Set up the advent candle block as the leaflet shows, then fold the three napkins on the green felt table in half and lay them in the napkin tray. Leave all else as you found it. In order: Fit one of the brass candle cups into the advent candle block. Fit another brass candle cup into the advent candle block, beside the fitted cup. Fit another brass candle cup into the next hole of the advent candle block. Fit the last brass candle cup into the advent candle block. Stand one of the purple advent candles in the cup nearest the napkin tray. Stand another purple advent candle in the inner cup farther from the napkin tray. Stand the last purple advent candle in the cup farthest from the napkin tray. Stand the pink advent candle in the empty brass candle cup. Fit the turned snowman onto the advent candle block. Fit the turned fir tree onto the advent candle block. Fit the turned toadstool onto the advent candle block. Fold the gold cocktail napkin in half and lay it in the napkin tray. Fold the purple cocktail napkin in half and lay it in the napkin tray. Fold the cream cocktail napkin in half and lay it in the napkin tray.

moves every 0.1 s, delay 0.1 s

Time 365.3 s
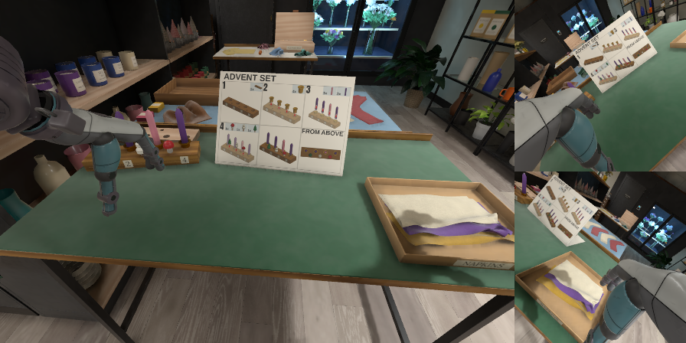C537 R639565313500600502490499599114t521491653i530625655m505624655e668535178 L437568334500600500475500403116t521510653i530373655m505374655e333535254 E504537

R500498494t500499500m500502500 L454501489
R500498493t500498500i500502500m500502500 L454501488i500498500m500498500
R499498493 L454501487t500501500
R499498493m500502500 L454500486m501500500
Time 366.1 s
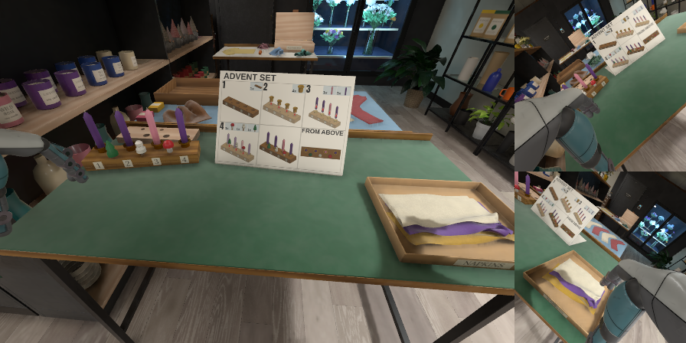C537 R638563308500600500490500599119t521487652i530624655m505628655e667535174 L400569324499600500475500403119t522513652i530372654m506371655e324535211 E504537

R500499496t500499500i500505498m501502499 L472501490
R500500497m500501500 L480501493
R500500499 L489501497
hold
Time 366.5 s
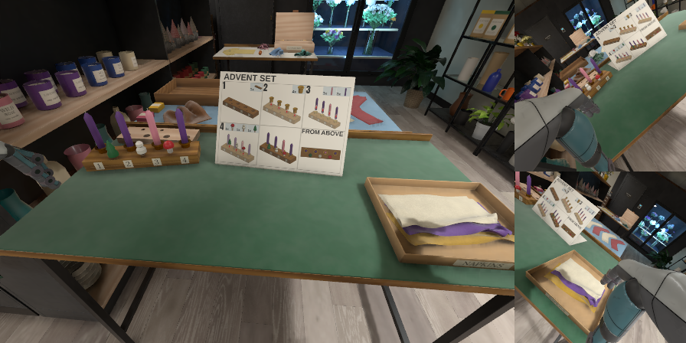C537 R638563306500600500490500600119t521486652i530629654m506630654e666534173 L390569320499600500475500403119t522514652i530372654m506370655e325536199 E504537

L500500500
hold
hold
hold
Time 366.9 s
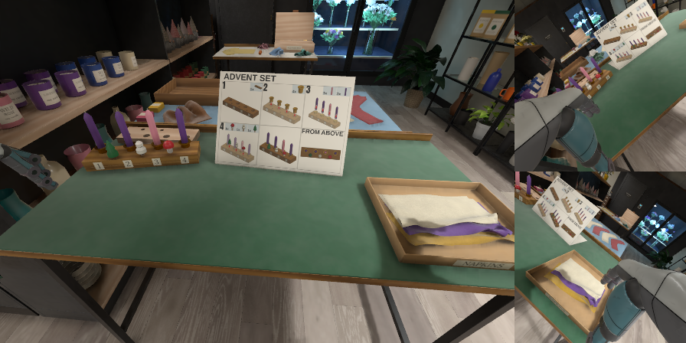C537 R638563306500600500490500600119t521486652i530630653m506630655e666534172 L389570320499600500475500403119t522514652i530372654m506370655e325536198 E504537

hold
hold
hold
hold
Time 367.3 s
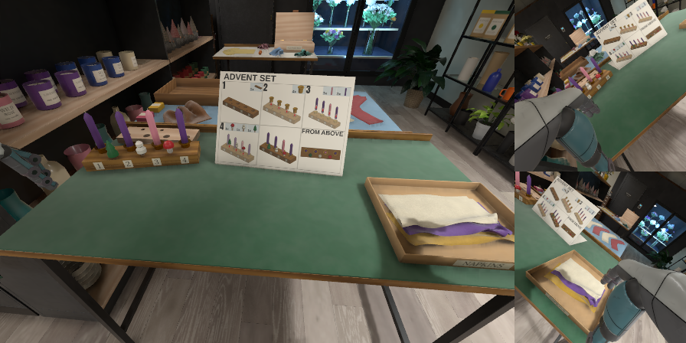C537 R638563306500600500490500600119t521486652i530629653m506630655e666534172 L389570320499600500475500403119t522514652i530372654m506370655e325536198 E504537

hold
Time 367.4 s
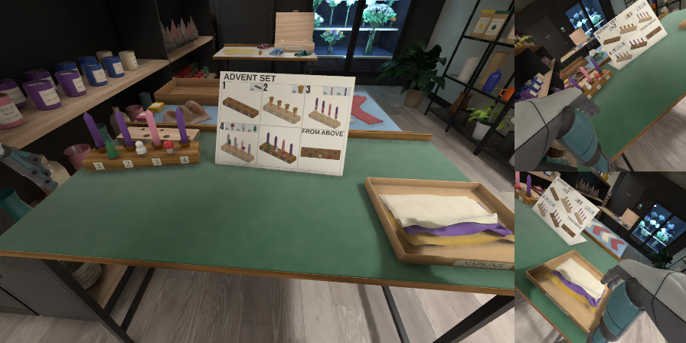C537 R638563306500600500490500600119t521486652i530630653m506630655e666534172 L389570320499600500475500403119t522514652i530372654m506370655e325536198 E504537

hold
hold
hold
hold
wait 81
done
